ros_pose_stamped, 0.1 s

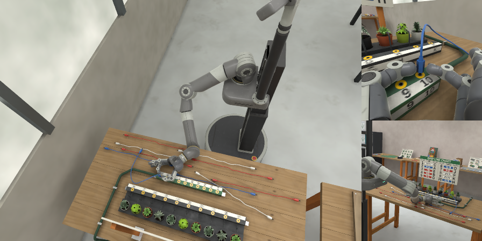R 481 656 60, 66 75 -7, 75 -66 0, 18, tips 0 -22 158, 30 99 174, 0 19 161, -30 100 175. Base. Camera 108 1033 1547, 19 -47 -86, -97 -23 -9
pose: {position: {x: 0.4814, y: 0.6563, z: 0.0598}, orientation: {x: -0.667, y: -0.303, z: -0.620, w: 0.280}}
gripper: {position: 0.0175}
thumb: {thumb_x: 0.0000, thumb_y: -0.0222, thumb_z: 0.1583}
index: {index_x: 0.0303, index_y: 0.0993, index_z: 0.1744}
middle: {middle_x: 0.0000, middle_y: 0.0187, middle_z: 0.1606}
ring: {ring_x: -0.0303, ring_y: 0.0997, ring_z: 0.1746}
base: {forward: 0.0000, left: 0.0000, turn_left: 0.000}

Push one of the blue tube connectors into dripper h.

pose: {position: {x: 0.4829, y: 0.6568, z: 0.0609}, orientation: {x: -0.722, y: -0.284, z: -0.587, w: 0.233}}
gripper: {position: 0.0224}
thumb: {thumb_x: 0.0000, thumb_y: -0.0238, thumb_z: 0.1582}
index: {index_x: 0.0303, index_y: 0.1163, index_z: 0.1636}
middle: {middle_x: 0.0000, middle_y: 0.0217, middle_z: 0.1605}
ring: {ring_x: -0.0303, ring_y: 0.1154, ring_z: 0.1648}
base: {forward: -0.0002, left: 0.0000, turn_left: 0.000}
